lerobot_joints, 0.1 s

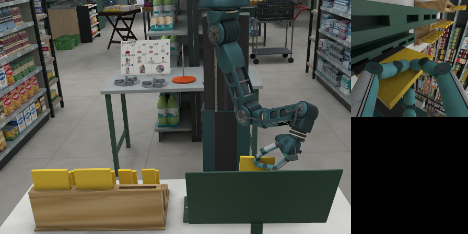R joints -48 18 96 -31 -110 140, 398 133 1033, 9 -84 -53, -46 -51 73, 9, tips 0 -9 149, 8 5 150, -17 10 153. Torso joints 811. Base. Camera 1604 69 1696, -91 -17 -37, -16 99 -5
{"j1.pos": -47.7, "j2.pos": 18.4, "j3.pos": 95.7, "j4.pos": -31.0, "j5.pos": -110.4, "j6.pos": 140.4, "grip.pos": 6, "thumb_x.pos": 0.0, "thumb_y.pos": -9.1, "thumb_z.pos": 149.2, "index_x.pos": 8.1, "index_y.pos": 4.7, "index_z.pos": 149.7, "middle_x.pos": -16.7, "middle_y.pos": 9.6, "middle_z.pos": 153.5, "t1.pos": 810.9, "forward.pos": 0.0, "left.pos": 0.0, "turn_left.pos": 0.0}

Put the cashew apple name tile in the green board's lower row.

{"j1.pos": -52.7, "j2.pos": 22.3, "j3.pos": 85.9, "j4.pos": -29.6, "j5.pos": -108.1, "j6.pos": 148.4, "grip.pos": 0, "thumb_x.pos": 0.0, "thumb_y.pos": -7.0, "thumb_z.pos": 148.2, "index_x.pos": 1.6, "index_y.pos": 0.7, "index_z.pos": 145.7, "middle_x.pos": -0.2, "middle_y.pos": 0.1, "middle_z.pos": 144.9, "t1.pos": 810.9, "forward.pos": 0.0, "left.pos": 0.0, "turn_left.pos": 0.0}
